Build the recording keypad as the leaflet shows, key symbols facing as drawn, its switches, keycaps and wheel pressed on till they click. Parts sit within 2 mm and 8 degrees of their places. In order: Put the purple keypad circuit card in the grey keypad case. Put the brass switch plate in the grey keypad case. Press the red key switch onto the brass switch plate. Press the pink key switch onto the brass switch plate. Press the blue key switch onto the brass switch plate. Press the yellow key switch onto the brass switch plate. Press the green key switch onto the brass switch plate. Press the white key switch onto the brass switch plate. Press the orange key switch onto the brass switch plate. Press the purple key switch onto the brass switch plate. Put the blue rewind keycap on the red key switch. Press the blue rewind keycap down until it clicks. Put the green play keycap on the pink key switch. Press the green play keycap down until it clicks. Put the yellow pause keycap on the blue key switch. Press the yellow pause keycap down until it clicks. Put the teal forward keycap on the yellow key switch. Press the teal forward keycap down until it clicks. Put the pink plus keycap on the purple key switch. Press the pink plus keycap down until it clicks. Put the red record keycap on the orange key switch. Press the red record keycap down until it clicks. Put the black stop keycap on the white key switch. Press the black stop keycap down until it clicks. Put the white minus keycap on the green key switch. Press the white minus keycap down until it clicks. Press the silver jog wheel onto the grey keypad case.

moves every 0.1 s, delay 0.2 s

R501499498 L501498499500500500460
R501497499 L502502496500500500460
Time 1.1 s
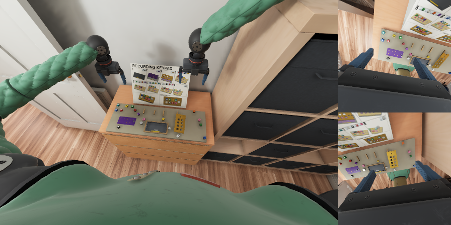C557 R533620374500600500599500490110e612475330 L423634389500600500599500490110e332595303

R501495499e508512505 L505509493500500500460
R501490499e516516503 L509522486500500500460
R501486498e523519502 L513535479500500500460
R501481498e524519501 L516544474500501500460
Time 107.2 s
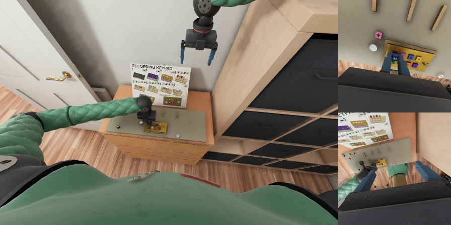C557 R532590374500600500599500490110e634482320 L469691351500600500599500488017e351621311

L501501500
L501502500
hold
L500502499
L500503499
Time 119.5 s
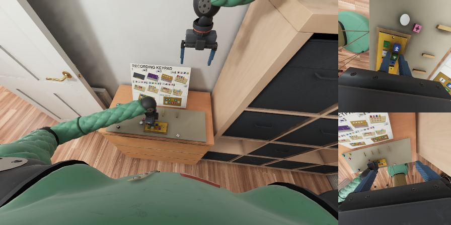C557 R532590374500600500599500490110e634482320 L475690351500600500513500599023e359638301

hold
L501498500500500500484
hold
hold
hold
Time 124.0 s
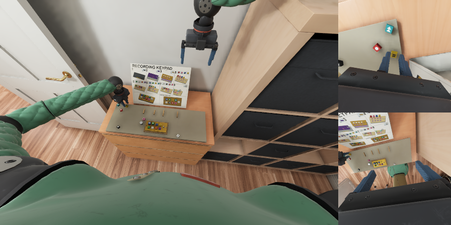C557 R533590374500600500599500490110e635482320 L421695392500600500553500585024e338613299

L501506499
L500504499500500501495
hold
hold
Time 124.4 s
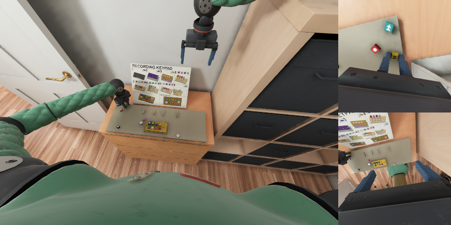C557 R533590374500600500599500490110e635482320 L421699392500600500553500585024e339615299

hold
L501498499500500500496
hold
L501497499
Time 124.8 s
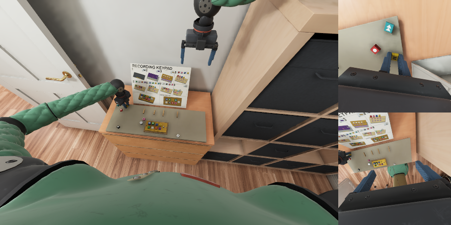C557 R533590374500600500599500490110e635482320 L421699392500600500553500585017e339615300

L500492499
L502485499500500500497
L508479494500499500500e500495505
L518476487500497500500
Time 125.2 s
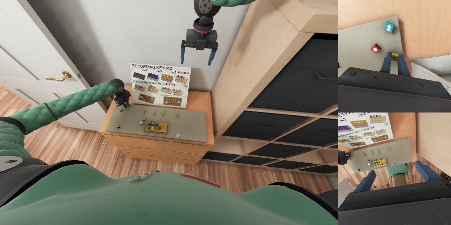C557 R533590374500600500599500490110e635482320 L421696392500600500553500585018e339614299

L534477476500493500500
L548480467500490500500
L555486462500489500500
L554491462500489500500e520522509
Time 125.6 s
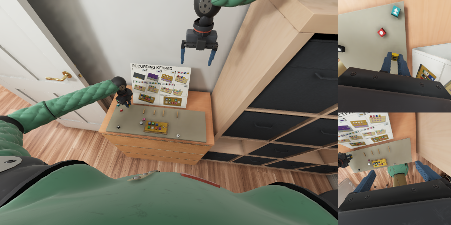C557 R533590374500600500599500490110e635482320 L434688383500600500545500589018e340615300

L556496460500489500500
L554499462500489500500
L555502461499489500500
L554502462499489500500e534533508
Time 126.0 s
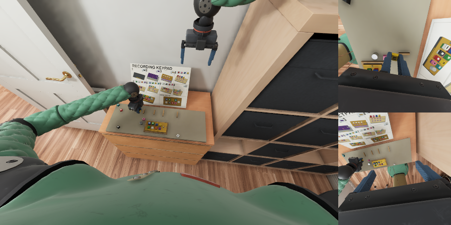C557 R533590374500600500599500490110e635482320 L456686368500600501530499595018e348625303

L549502465500490500500e533530507
L544503469500491500500e531528505
L532504477500494500500
L520504486500496500500
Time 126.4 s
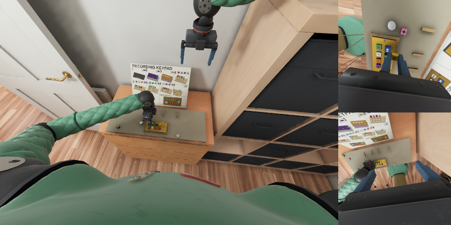C557 R532590374500600500599500490110e634482320 L476687353500600500516500599018e360637304

L509505492
L504506496
L501505499
L500503499
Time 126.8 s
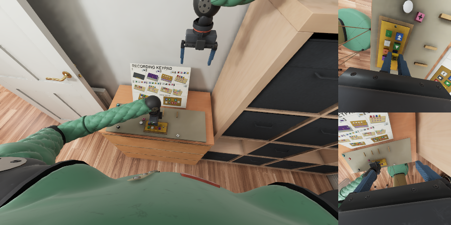C557 R532590374500600500599500490110e634481320 L481690350500600500512500599018e364641304

hold
hold
hold
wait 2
L501500500
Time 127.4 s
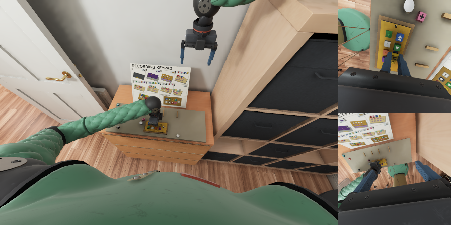C557 R532590374500600500599500490110e634482320 L481691350500600500512500599018e364642303

L502502500501501500500
hold
L501501499500501500500
L500502499
L500503499
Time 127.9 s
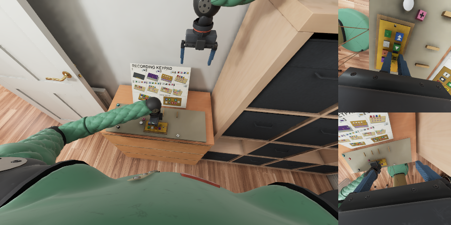C557 R532590374500600500599500490110e634482320 L481692350500600500514500599018e365642303

hold
hold
hold
L501499499500500500510
L501499499500500500505
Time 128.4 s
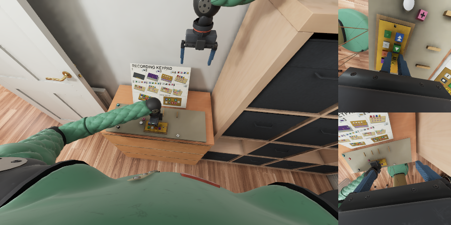C557 R532590374500600500599500490110e634482320 L481693350500600500514500599018e365642303

hold
hold
hold
hold
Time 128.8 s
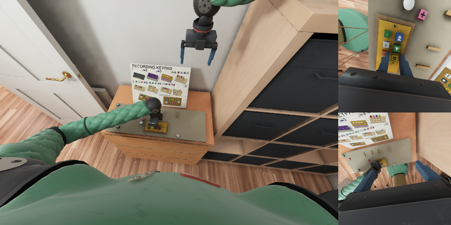C557 R532590374500600500599500490110e634481320 L481693350500600500514500599023e365642303

L500495499
L500488499
L500486500
L500491500
hold
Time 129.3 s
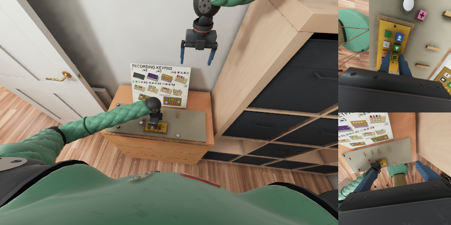C557 R532590374500600500599500490110e634481320 L481690350500600500514500599023e364641304

hold
L500499498500500500484
hold
hold
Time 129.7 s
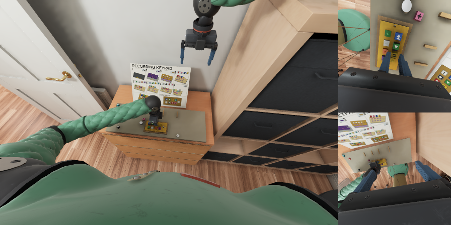C557 R532590374500600500599500490110e634481320 L481689350500600500514500599023e364641304

hold
hold
L501501499
L501504499
L500506499
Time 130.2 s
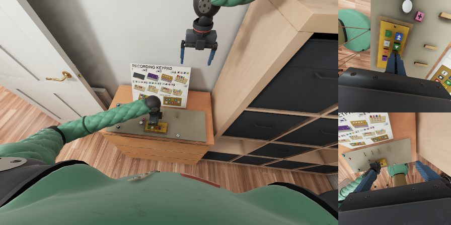C557 R532590374500600500599500490110e634482320 L481689350500600500514500599003e364641304

L500507499e502500502
L500508499
hold
hold
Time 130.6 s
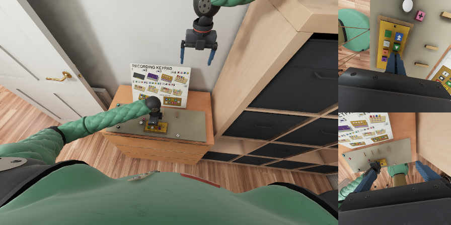C557 R532590374500600500599500490110e634482321 L481691350500600500514500599003e364641304

hold
L500505500
L500500499
L500494499
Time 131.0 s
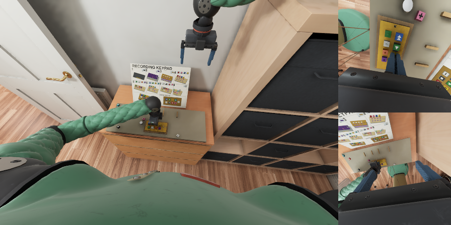C557 R532590374500600500599500490110e634482321 L481691351500600500514500599003e364641305

L500490499
L499488500501500500521
L493491502501501500500
L484494508500503500500
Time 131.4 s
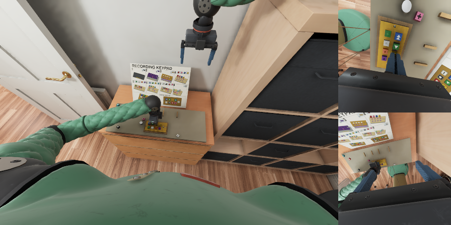C557 R532590374500600500599500490110e634481320 L481688350500600500514500599003e364641304

L469496517500506500500
L456497525500509500500e471471499
L449497528500510500500e468467498
L447497530500510500500e470468496
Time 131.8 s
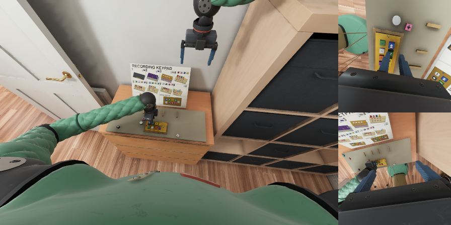C557 R532590374500600500599500490110e634482321 L470687357500600500521500598024e355633303

L449498529500509500500e474472495
L451497528500509500500e477474495
L450498528500510500500e480475495
L450498529501510500500e483477496
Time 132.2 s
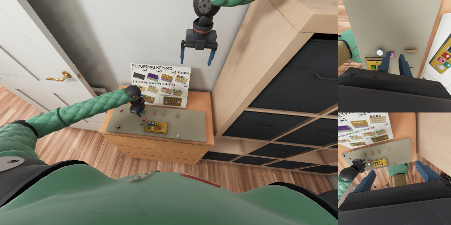C557 R533590374500600500599500490110e635481320 L448686369500600500535500594024e343620300

L450499528501509500500e485479496
L449500528500509501500e487482497
L448501529500510501500e490483498
L451502529500510500500
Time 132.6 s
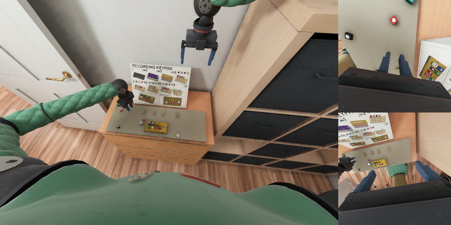C557 R533590374500600500599500490110e635482320 L427686381500600500547500588024e335610297

L452503527501509500500
L460505522501508500500
L471506515500506501500
L482507510
